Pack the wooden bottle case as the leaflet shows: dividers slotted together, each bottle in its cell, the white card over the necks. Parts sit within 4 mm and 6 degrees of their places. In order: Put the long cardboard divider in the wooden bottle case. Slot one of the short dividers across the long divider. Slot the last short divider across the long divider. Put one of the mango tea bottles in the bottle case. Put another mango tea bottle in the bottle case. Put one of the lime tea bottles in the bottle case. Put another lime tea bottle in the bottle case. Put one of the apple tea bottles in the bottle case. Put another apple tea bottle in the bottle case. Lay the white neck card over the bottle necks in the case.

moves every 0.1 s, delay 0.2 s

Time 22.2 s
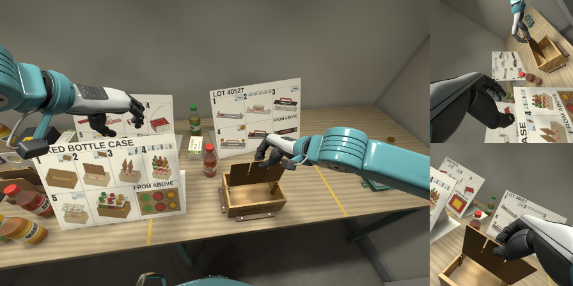C548 R533607331468595499483495598000t515540625i524554625m507553625e619567274 L446571330484594530421506439040t515481624i524425625m506426625e371536268 E500548

R500501500
hold
hold
hold
R500504500
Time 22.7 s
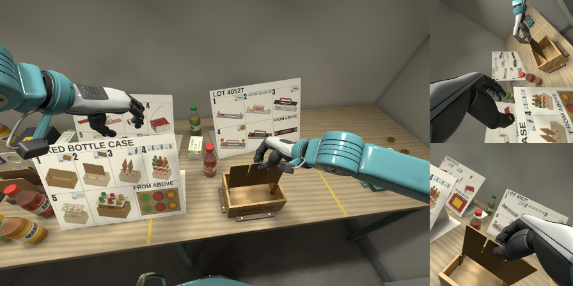C548 R533609331467595499483495598000t515540625i524554625m507553625e619568273 L446571330484594530421506439040t515481624i524425625m506426625e371536268 E500548

R500507500500500499500
R500509500
R500509500
R500509500
R500508500
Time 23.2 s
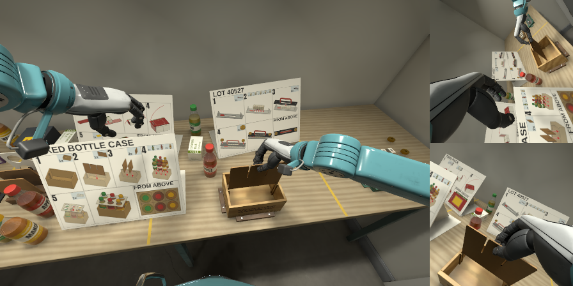C548 R533611331468595499483495598000t515540625i524554625m507553625e618569273 L446571330484594530421506439040t515481624i524425625m506426625e371536268 E500548

hold
R500502500
R500500500
hold
